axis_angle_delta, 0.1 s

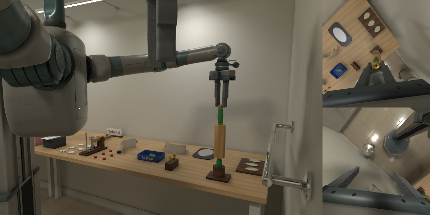R 327 -408 528, 0 0 -100, 0 100 0, 128. L 725 309 376, 0 0 -100, 41 -91 0, 34. Base. Camera 280 -780 491, 13 98 -11, 99 -14 0

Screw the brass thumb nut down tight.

right position: 0.0 0.0 0.0; rotation: -0.51 -0.86 -0.05 0.1
left position: -0.1 0.1 0.0; rotation: 0.00 -0.01 1.00 36.0
base: 0.0 0.0 0.0
